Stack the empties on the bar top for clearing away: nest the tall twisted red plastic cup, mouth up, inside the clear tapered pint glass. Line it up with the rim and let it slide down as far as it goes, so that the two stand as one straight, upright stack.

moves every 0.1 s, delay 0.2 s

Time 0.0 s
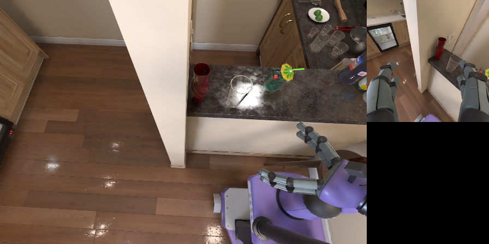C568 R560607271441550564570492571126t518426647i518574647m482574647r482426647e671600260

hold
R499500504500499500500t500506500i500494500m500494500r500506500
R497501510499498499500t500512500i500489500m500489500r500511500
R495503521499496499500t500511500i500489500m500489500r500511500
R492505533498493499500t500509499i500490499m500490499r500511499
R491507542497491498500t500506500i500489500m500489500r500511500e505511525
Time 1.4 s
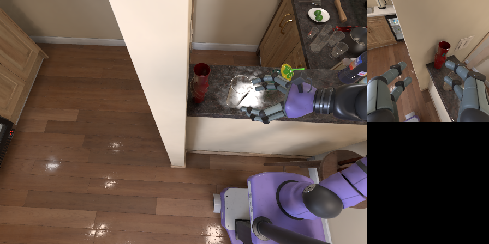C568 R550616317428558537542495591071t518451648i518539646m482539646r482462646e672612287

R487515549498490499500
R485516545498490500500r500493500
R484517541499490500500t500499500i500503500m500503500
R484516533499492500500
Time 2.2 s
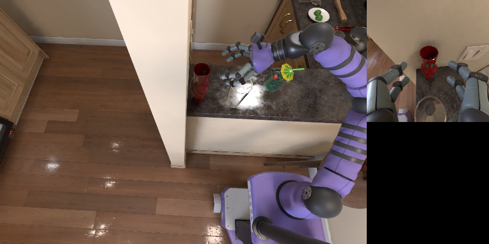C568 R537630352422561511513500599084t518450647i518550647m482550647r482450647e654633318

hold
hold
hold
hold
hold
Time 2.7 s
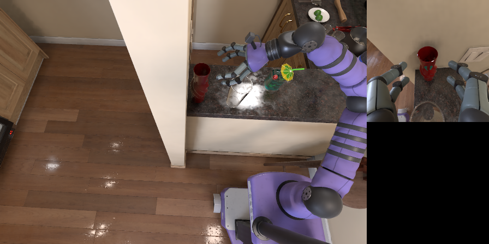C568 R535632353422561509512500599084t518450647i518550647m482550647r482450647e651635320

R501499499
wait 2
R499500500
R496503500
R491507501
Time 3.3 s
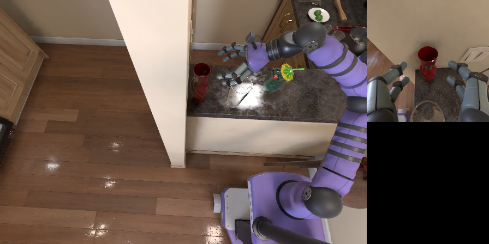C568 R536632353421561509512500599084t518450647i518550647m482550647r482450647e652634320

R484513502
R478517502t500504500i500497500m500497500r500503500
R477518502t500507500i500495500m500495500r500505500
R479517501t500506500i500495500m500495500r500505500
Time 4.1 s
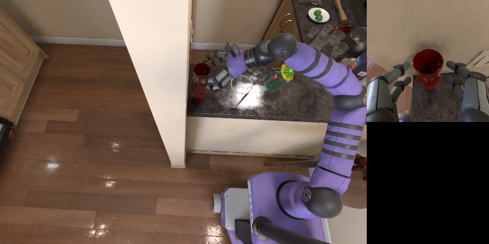C568 R523642354422561509512500599074t518456647i518546647m482546647r482455647e643637324

Rt500505500i500492500m500492500r500508500e500496498
R499500500t500501500i500498500m500498500r500502500
Rt500501500i500501500m500501500r500498500
Rt500502500i500498500m500498500r500502500
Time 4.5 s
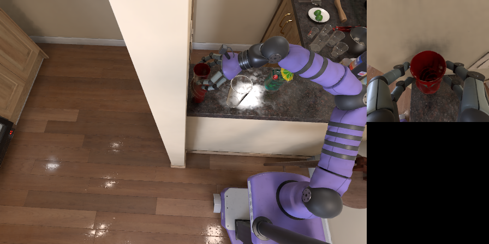C568 R519645355421561509512500599069t518456646i518542647m482542647r482458647e642634323

Rt500508500i500491500m500491500r500509500
Rt500512500i500488500m500488500r500512500
Rt500512500i500489500m500489500r500511500
Rt500499500i500500499m500495500r500505500
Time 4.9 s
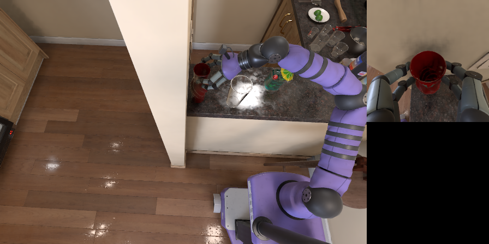C568 R519645355421561509512500599060t518461647i518537647m482537647r482463647e642634323

Rt500502499i500496499r500501499
Rt500506498i500490498m500493498r500506498
Rt500511498i500486497m500488497r500512497
Rt500511498i500484497m500486497r500514497
Rm500487497r500513497
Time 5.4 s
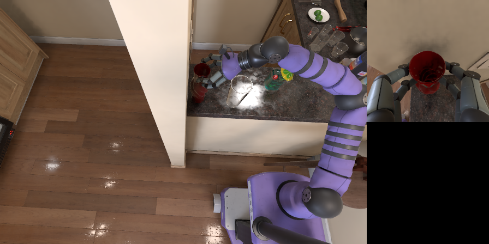C568 R519645355422561509512500599051t518466646i518533647m482529647r482470646e642634323

Rm500488497
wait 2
R501493499e500495497
R502484499e499489494
R503473499500504500500e498480489
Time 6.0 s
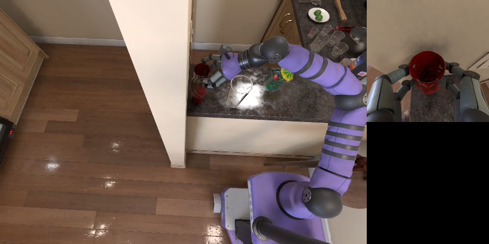C568 R519645355422561509512500599050t518467646i518532647m482528646r482471646e642634323

R504464499499509499500e496472483
R506456497499512499500e495467477
R508452497500513499500
R512451497500514499500
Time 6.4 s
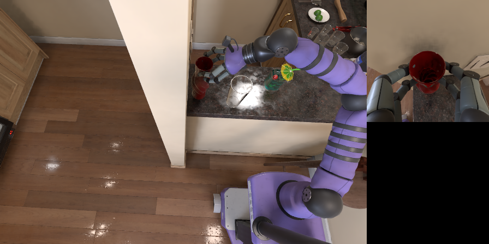C568 R520634355423562514518501598050t518467646i518532647m482528646r482471646e641626318

R516452496500515499500
R524456495500515499500
R531462494500514500500
R539472494501514501500
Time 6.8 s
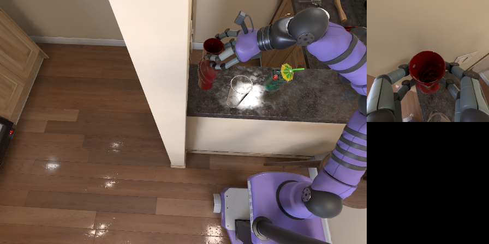C568 R526612354428563530539501592050t518467646i518532647m482528646r482472646e638611306

R544482494501515501500
R544491493500513501500
R539499493500511500500
R531505495501509500500
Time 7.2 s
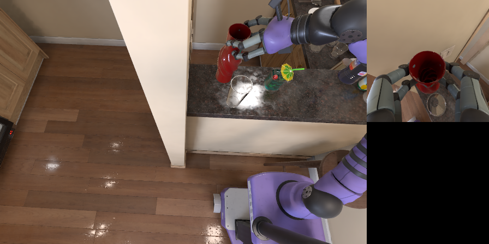C568 R540600352435562544556501583050t518467646i518532647m482528646r482472646e647603293

R523508496501506500500
R514509498
R507508500
R502504500499500500500
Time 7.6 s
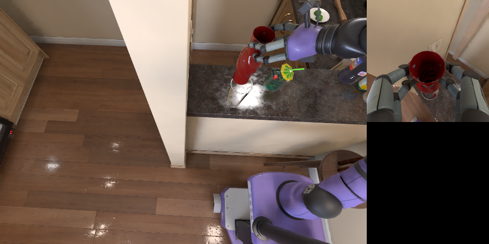C568 R557601349443561555569500572050t518467646i518532647m482528646r482472646e659602284

hold
hold
R500503499
R500507498
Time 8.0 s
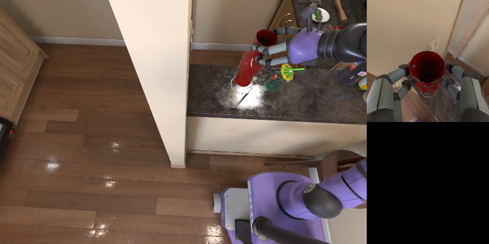C568 R559603349443561555570501572050t518467646i518532647m482528646r482472646e661603283

R500514499499500499500
R500520499
R500523499
R501524499499500500500
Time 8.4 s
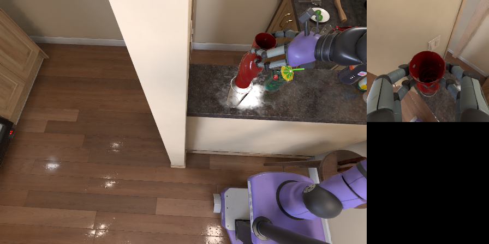C568 R559607348443562554570501572050t518467646i518532647m482528646r482472646e662604283

R501526500
R500526500
R500525500
R500523500
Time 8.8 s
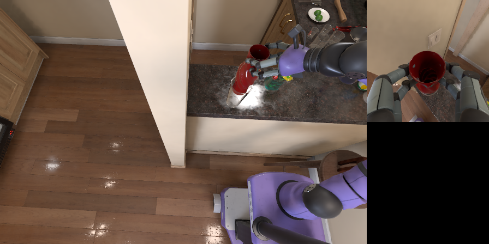C568 R559618348444563554570502572050t518467646i518532647m482528646r482472646e666606283

R500521500
R500518500
R500514499
R500511499
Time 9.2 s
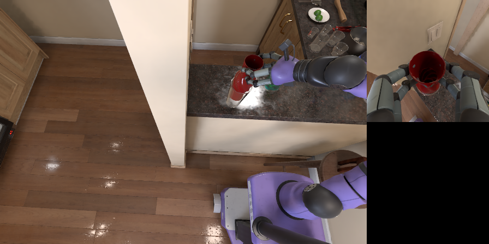C568 R559629348444563554570502572050t518467646i518532647m482528646r482472646e669607283

R501508500
R500504500
hold
R500501499
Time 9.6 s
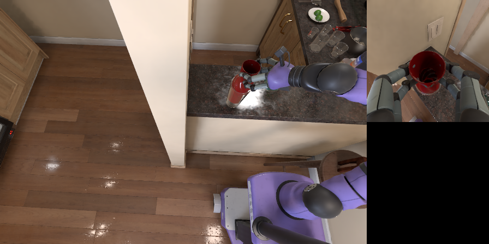C568 R559634348444563554570502572050t518467646i518532647m482528646r482472646e670608282

R500501500
hold
Rt500508499i500489498m500491498r500509498
Rt500503500i500496500m500497500r500503500
Rt500499500i500501500m500501500r500499500
Rt500499500i500501500m500501500r500499500
Rt500498500i500502500m500502500r500498500
R500501500t500498500i500502500m500502500r500498500
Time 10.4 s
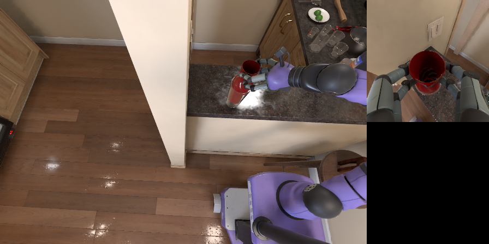C568 R559634348444563554570502572053t519465647i518534647m482530647r482470646e670608282

Rt500495500i500505500m500507500r500493500
Rt500493500i500507500m500511500r500489500
Rt500495500m500510500
Rt500498500
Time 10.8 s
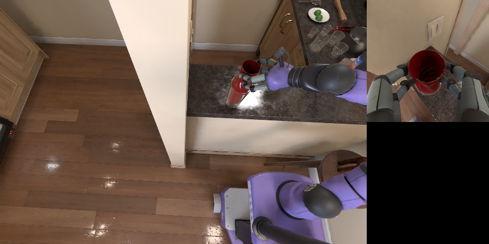C568 R559635348444563553570502572060t519462647i518537647m482534647r482466646e670608282

hold
hold
R500499499t500498500i500503500m500503500r500497500
R502497497t500492500i500508500m500508500r500491500
R505494495t500487500i500514500m500514500r500486500
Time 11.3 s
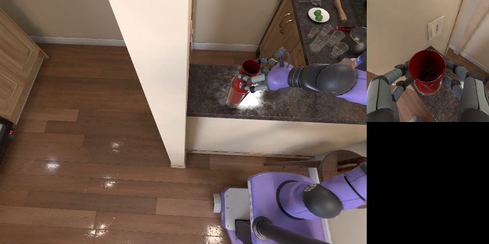C568 R559635348444563553570502572068t519458647i518542647m482542647r482459646e670608282

R510490492t500483500i500517500m500517500r500483500
R514484488t500483500i500518500m500518500r500482500
R518479483t500482500i500518500m500518500r500482500
R521475480i500514499m500514500r500486500
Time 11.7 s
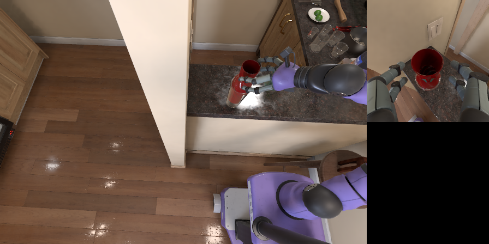C568 R561632346444563553570502572093t519445647i518554647m482554647r482446647e672608281

R522472479t500493500
R521472480
R518476483t500499500i500501500
R514481487
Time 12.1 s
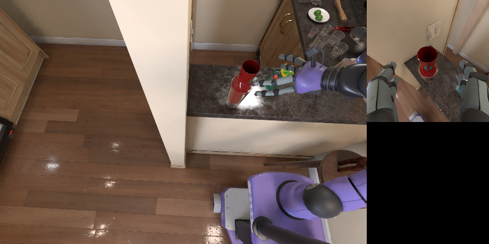C568 R571620336444563554570502572126t519427647i518573647m482574647r482426647e678610275

R509487492
R505492495
R502496498
R501499499
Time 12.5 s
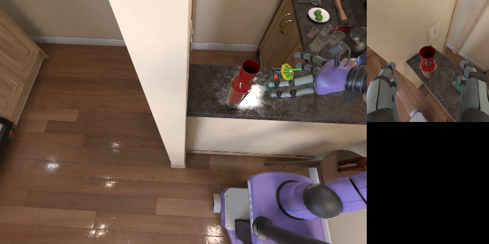C568 R577612331444563554570502572126t519426647i518574646m482574647r482426647e681611272

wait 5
R500500501
hold
hold
hold
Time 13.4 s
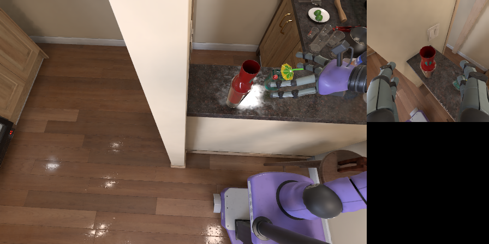C568 R577612331444563553570502572126t519426647i518574647m482574647r482426647e681611271

hold
hold
hold
hold
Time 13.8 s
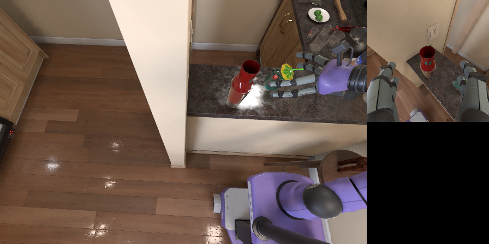C568 R577612331444563553570502572126t519426647i518574647m482574647r482426647e681611271

hold
hold
hold
hold
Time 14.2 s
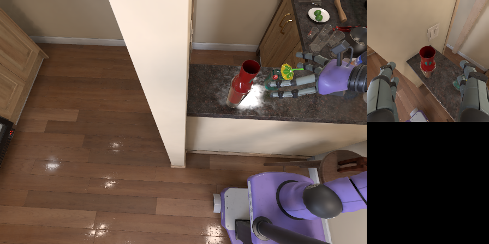C568 R577612331444563553570502572126t519426647i518574647m482574647r482426647e681611271

done
